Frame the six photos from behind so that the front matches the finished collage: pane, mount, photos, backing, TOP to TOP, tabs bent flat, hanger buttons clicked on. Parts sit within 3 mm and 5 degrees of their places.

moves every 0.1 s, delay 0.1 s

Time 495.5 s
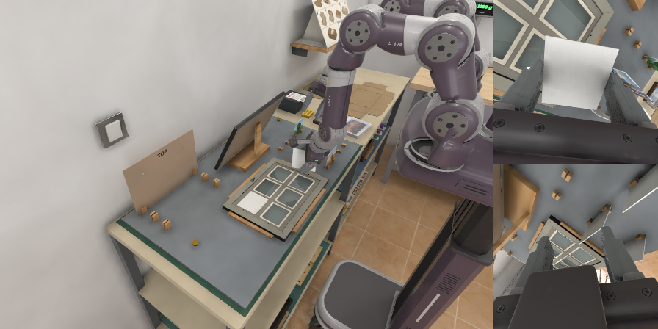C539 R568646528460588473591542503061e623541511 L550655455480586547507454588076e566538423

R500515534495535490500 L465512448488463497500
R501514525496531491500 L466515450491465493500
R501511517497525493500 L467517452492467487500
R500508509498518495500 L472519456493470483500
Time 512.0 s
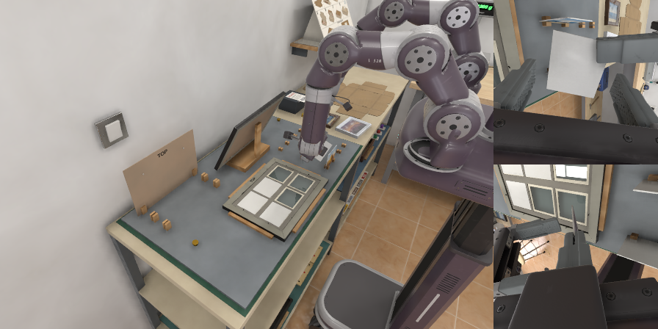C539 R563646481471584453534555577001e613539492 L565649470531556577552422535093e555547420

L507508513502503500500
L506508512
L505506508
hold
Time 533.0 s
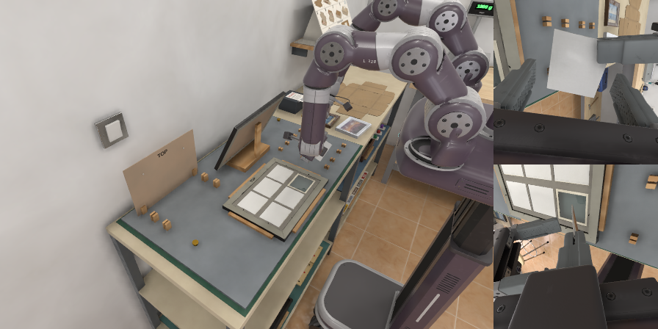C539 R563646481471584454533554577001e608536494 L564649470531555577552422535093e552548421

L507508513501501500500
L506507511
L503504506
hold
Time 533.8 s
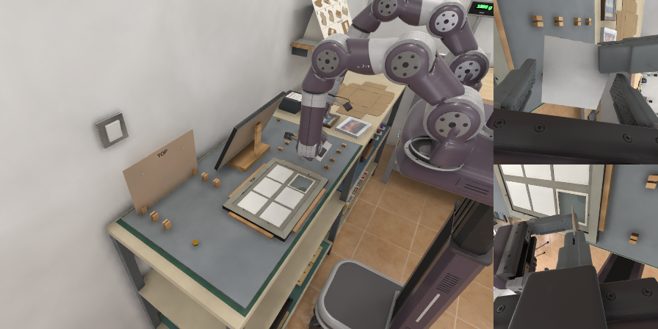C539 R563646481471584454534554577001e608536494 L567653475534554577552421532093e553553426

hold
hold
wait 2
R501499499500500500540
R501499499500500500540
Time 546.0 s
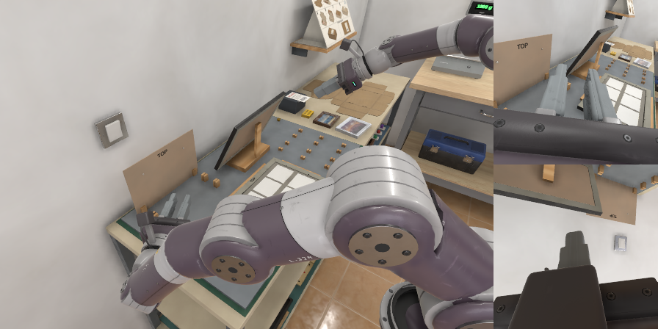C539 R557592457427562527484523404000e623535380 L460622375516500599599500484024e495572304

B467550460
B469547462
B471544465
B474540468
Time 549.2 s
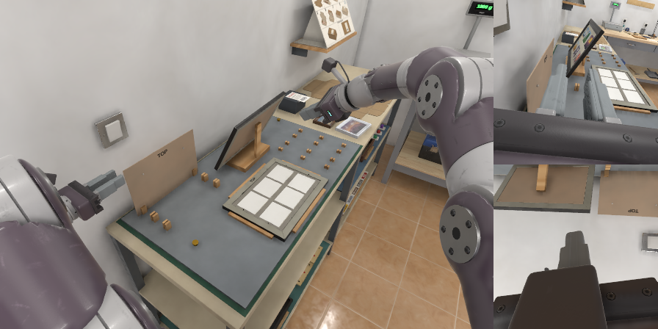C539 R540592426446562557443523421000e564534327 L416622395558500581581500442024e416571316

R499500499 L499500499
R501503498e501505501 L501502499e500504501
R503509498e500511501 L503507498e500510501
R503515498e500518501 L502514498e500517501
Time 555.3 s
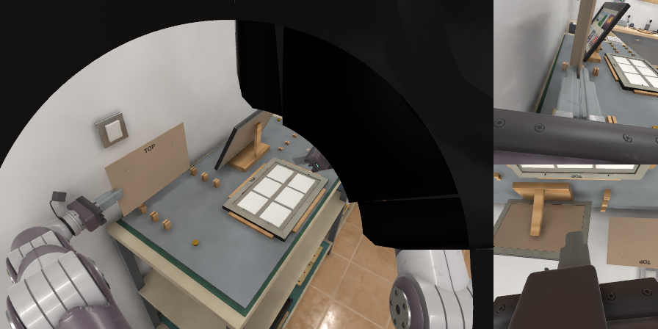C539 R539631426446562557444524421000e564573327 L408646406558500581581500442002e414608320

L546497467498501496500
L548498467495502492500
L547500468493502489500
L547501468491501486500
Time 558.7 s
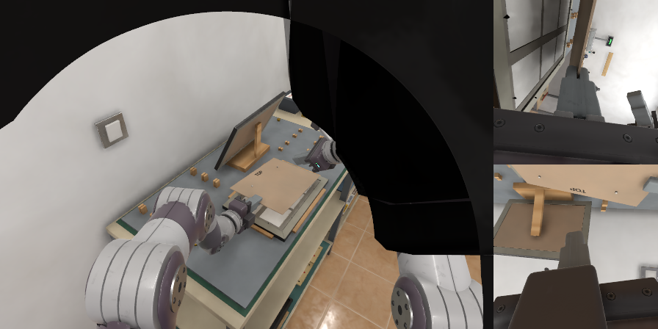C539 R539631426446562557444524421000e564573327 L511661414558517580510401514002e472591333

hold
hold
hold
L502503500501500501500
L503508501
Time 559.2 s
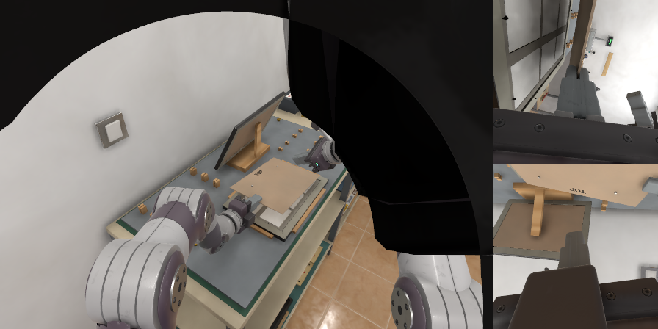C539 R539631426446562557444524421000e564573327 L511661414558517580510401514002e472591333

L503511502501500501500
L503510502501500502500
L502508500501500501500
L500504499
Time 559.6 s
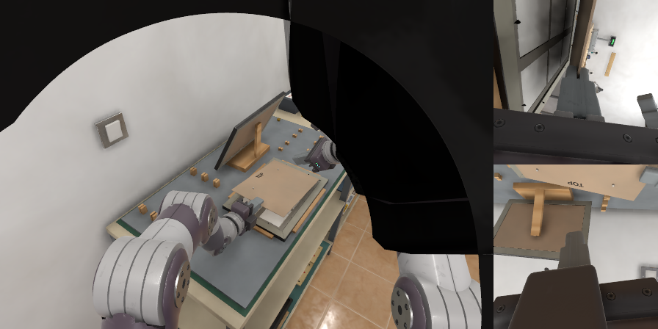C539 R539631426446562557444524421000e564573327 L513666415557518580513402513002e474596335

L500501499
hold
L500499499500501500500
hold
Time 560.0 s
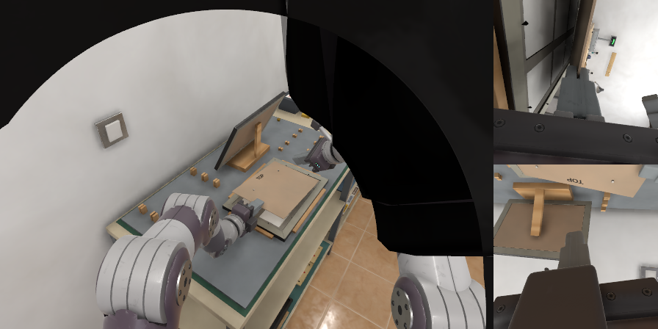C539 R539631426446562557444524421000e564573327 L513667415557518580512402513002e474597335

L500499499501501500500
hold
L501498500500501500500
L501498500500501500500
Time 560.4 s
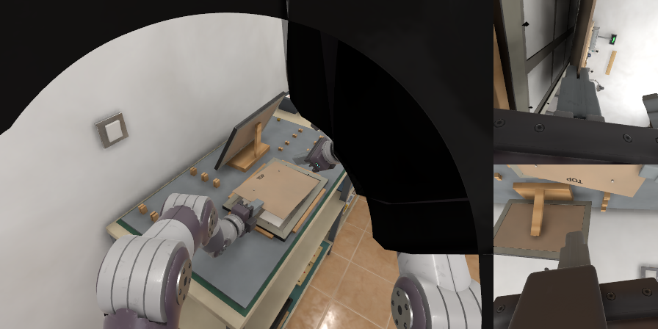C539 R539631426446562557444524421000e564573327 L513667415558517579513402512002e473597335

hold
L500499499500501500500
hold
L501500498500501499500
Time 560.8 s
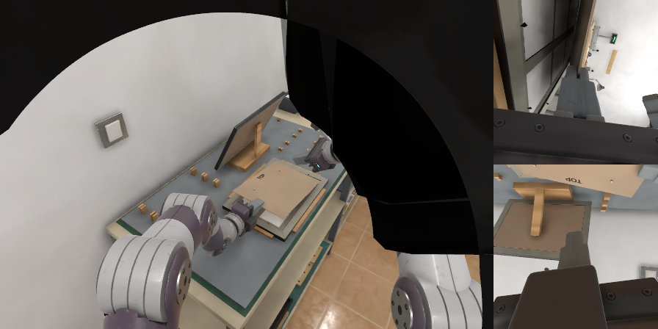C539 R539631426446562557444524421000e564573327 L513667416559518579513402513002e473597335

L501501498
L501501499499501499500
L501501499499501499500
L501501499499501499500
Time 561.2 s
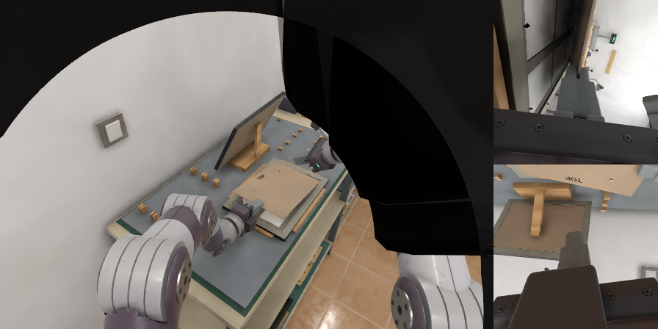C539 R539631426446562557444524421000e564573327 L513668416559518579511402513002e473598336

hold
L501500499500500500500
L502499499
L502499500
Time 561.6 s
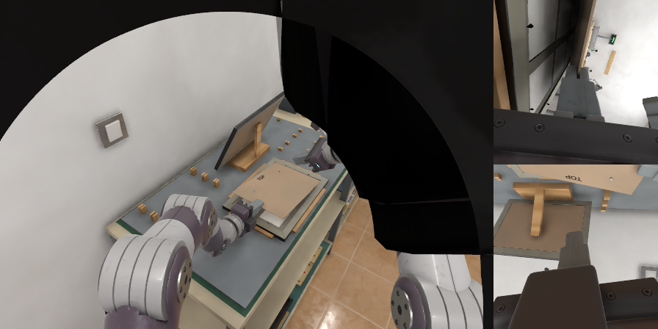C539 R539631426446562557444524421000e564573327 L513669416559517579510401514002e474599336

hold
L500499500500500500500
hold
hold
R500499499 L500502501498499502538
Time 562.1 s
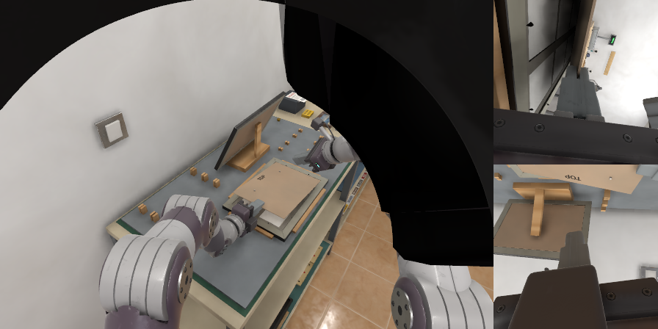C539 R539631426446562557444524421000e564573327 L513668416559517579510402514002e474599336

L500505502495498504500
L501506501492499507500
L502504500489500509500
L502503500487500509500
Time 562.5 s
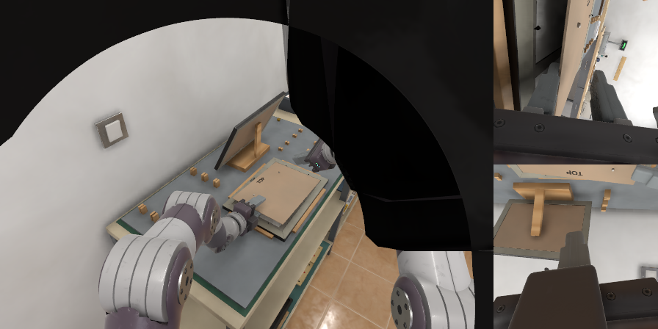C539 R539631426446562557444524421000e564573327 L513671417556528578517404523040e474597336

L501503499486500510500
L500503499485500510500
L500503499485500510500
L500503498485500510500
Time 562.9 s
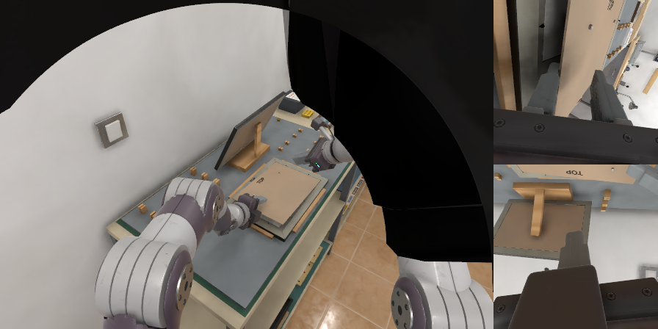C539 R539631426446562557444524421000e564573327 L514673417550552569530415543040e476588336

L500503498486501510500
L500502498486501510500
L499502498486500510500
L499501498489500508500
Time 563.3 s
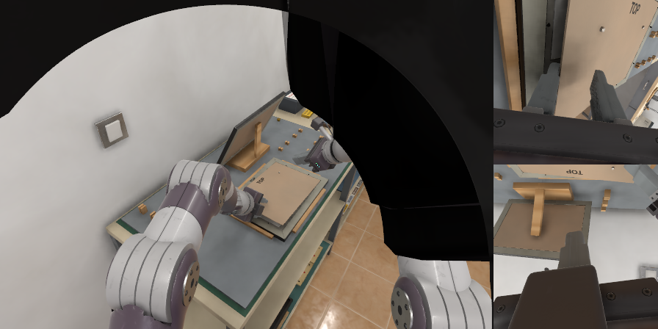C539 R539631426446562557444524421000e564573327 L513674417540573555542432559040e479581339

L499501498493500506500
L498501496496500503500
L496500493
L495499492500500500500
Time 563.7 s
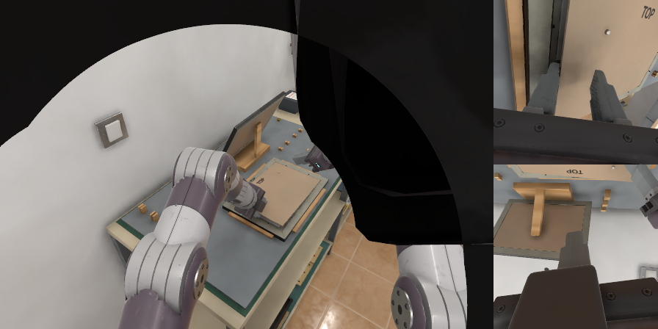C539 R539631426446562557444524421000e564573327 L513675416534581548547441566040e481578342

L496499491
L496500491
L495499491
L493494488
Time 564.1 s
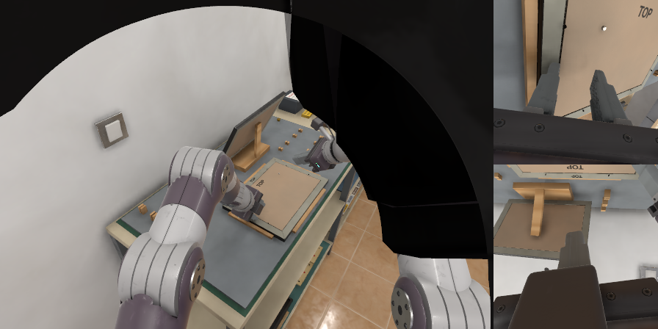C539 R539631426446562557444524421000e564573327 L511675413534581548547441566040e480576341

L491487484
L492478477
L496473470
L508470462
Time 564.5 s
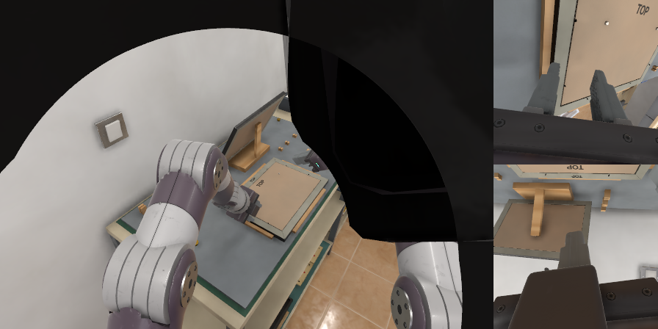C539 R539631426446562557444524421000e564573327 L507668406534581548547441565040e478569336

L519469456
L523469454
L522472458
L516480468
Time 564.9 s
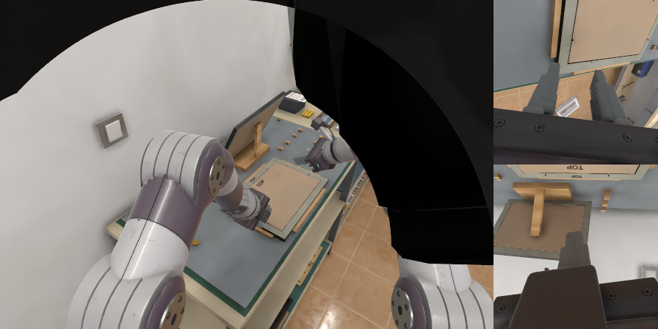C539 R540631426446562557444524421000e564573327 L516653386534580549547441565040e480553316

L510488480
L505495490
hold
hold
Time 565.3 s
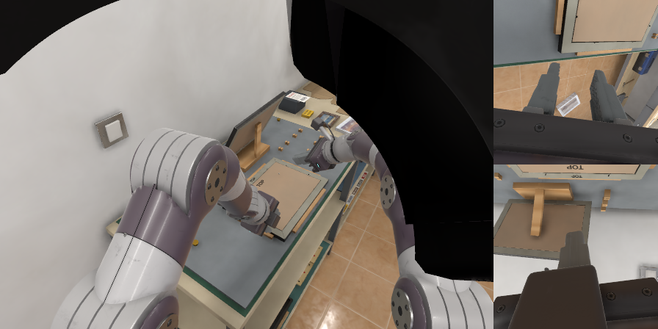C539 R539631426446562557444524421000e564573327 L518650381534581548547441565040e481550312

hold
hold
hold
L500499498
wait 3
R499499495500499499500 L499499497499498499460
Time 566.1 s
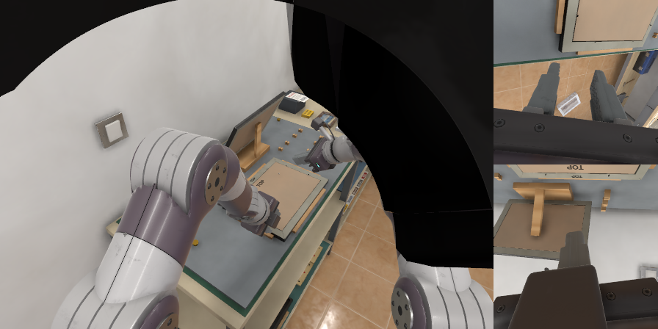C539 R539631426446562557444524421000e564573327 L518650381534581548547441566040e481550312

R499500491500498497500 L498499496498495497500
R499500484499495494500 L496497493497490495500
R498501477499493492500 L493496489495485493500
R497501470499490490500 L490494484493479490500
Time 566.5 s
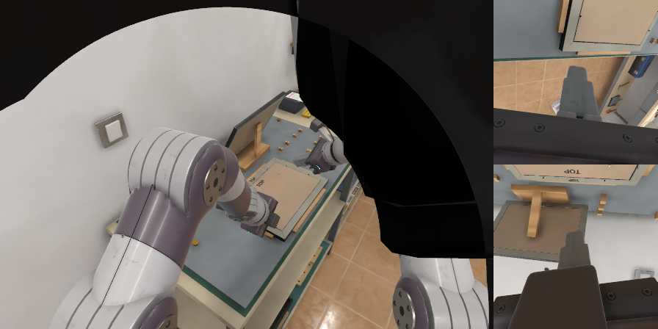C539 R539631422447565555448526419000e564570326 L517650380534581548539441571000e480550310

R496502463498487487500 L488493481492474488500
R496502456498484484500 L485493478491472487500
R496503451498481483500 L484492476491472487500
R496503447498478482500 L484492475492475489500
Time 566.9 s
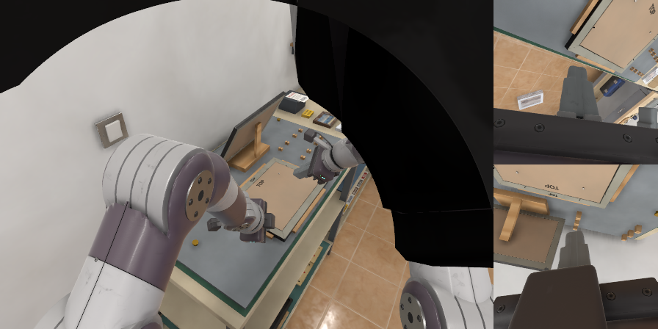C539 R538632407451575544469532411000e561560318 L512647372530581551500447585000e477547302

R496503446498476482500 L484492475492479492500
R496503446499475483500 L484493475493485496500
R497503446499474483500 L484493476493489500500
R497503446498473483500 L484493475491490505500
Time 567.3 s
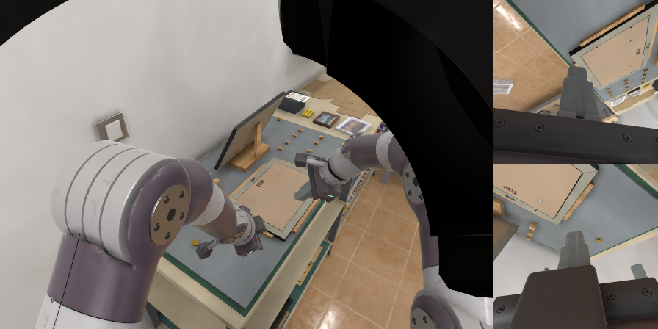C539 R536634385460587528509535407000e558550308 L505643362525583550466459585000e473542293

R497502448498472485500 L483494475488489509500
R498502450498472486500 L483494475486487510500
R498502451498472486500 L484494475486485509500
R497501452499471487500 L486494477488481505500
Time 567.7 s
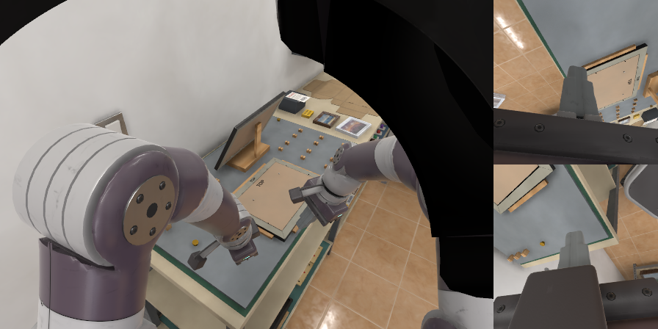C539 R535636363473595514552526419000e554543297 L497641352508592539455469583000e473535288

R497501454499471488500 L488495480489476501500
R498501457498473489500 L489495482488470498500
R498501461498474490500 L491495484488467496500
R498501467498477492500 L494496486489467494500
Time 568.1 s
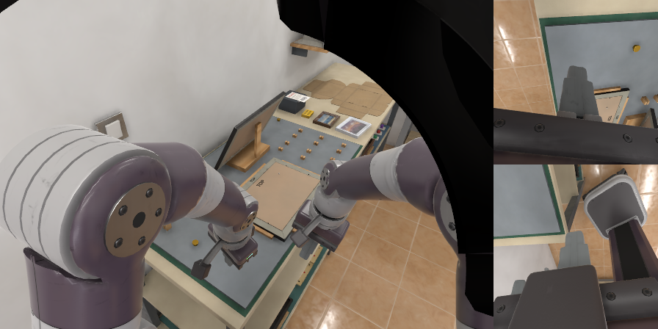C539 R533636343487599505584513448000e552538286 L492639343495597522427482566000e472534286

R499500473498480493500 L495497487490470494500
R499500479499484494500 L496497490491476495500
R499500483499488496500 L497497492493481497500
R500500488499492498500 L498498494496487498500
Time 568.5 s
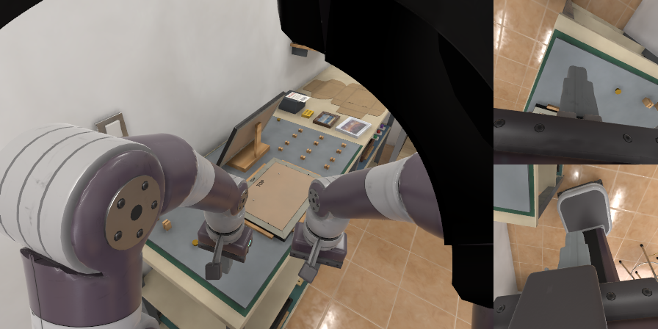C539 R533637332498600501597503475000e550536280 L489637337498600505405497530000e470534287

R500499493499495499500 L500499497498493498500
R500499497 L500499498499497499500
hold
hold
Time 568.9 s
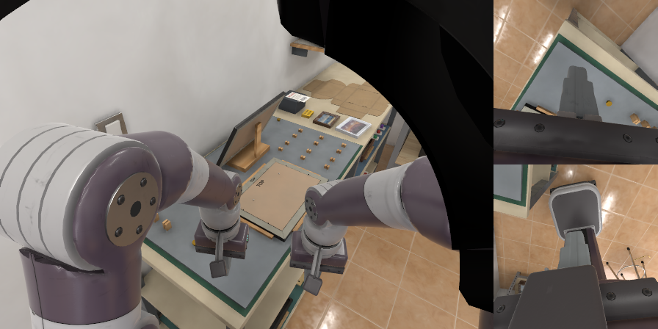C539 R533637328500600500599500484000e550536278 L489637336500600500401500517000e470534287

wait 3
R501500500
hold
hold
R500499499
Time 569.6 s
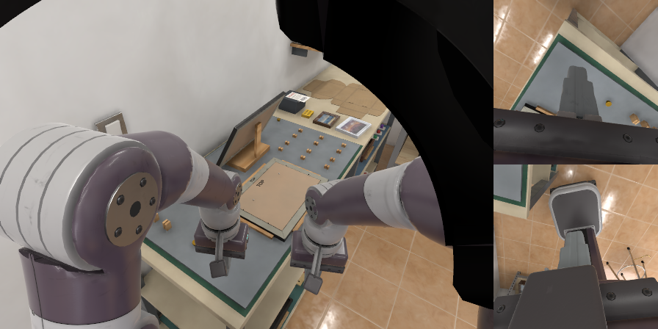C539 R533637329500600500599500483000e550536278 L489637336500600500401500517000e470534287

hold
B500496502
B500486510
B501472520
B502458529
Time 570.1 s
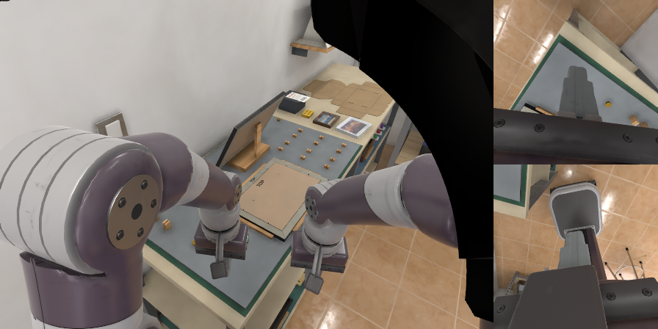C539 R534637329500600500599500485000e552536278 L489637335501600500401501515000e472534286

B502448536
B503443540
B503442541
B503446538
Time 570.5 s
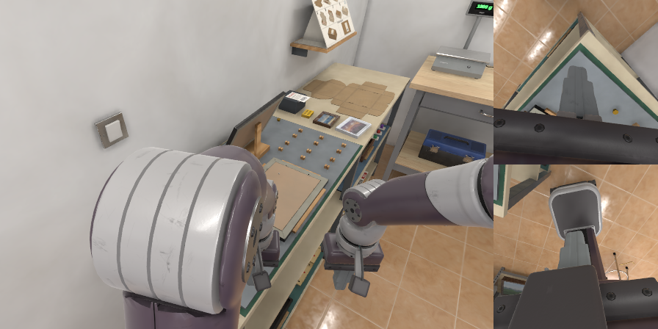C539 R550637328500600500600500496000e570536280 L505637330500600500400500504000e490534280

B502454533
B502466525
B501480515
B501492505
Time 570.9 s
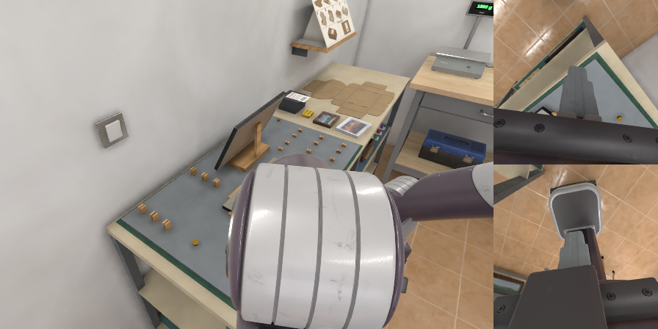C539 R561637330499600500600501505000e587536284 L516637328500600500400500495000e507534276

B503496504
B506492508
B510485514
B514478520
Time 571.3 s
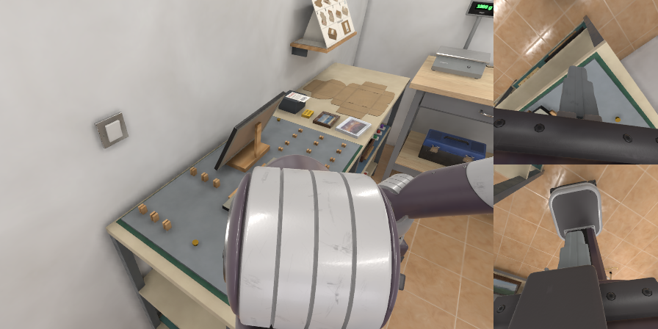C539 R560637332500600500600500508000e590536287 L515637328501600501400501493000e510534276

B519473526
R502500501500500500500 B522468530
R499500501 B525464534
B529460539
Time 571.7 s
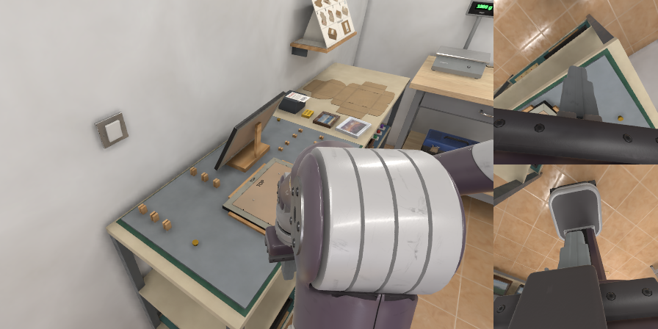C539 R566637342500600500599500516000e598536298 L522637335500600500401500485000e518534282

B532456543
B534453546
B537450549
B539447552
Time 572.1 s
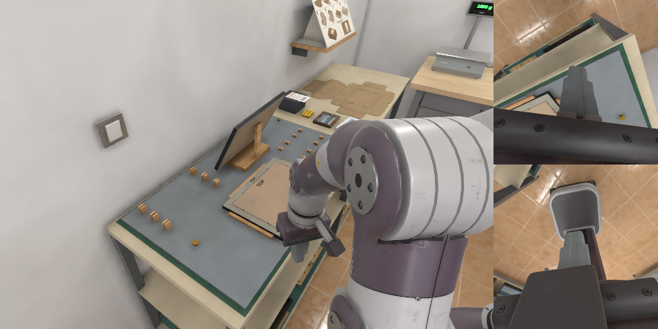C539 R572637358500600500596500529000e608536318 L529637345500600500404500472000e532534292

B541445554
B542444555
B542442556
B543442557
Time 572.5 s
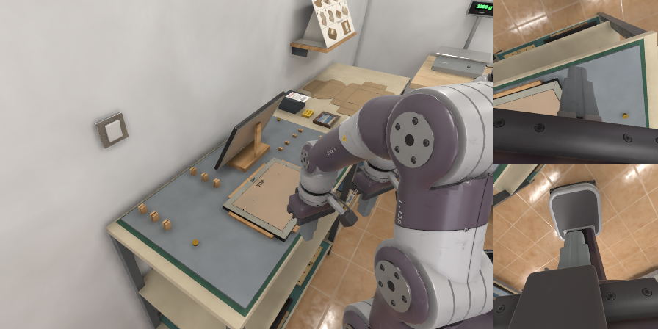C539 R576637380500600500590500544000e619536346 L536637360500600500410500456000e547534307

B543442557
B542443556
B541444555
B541445553
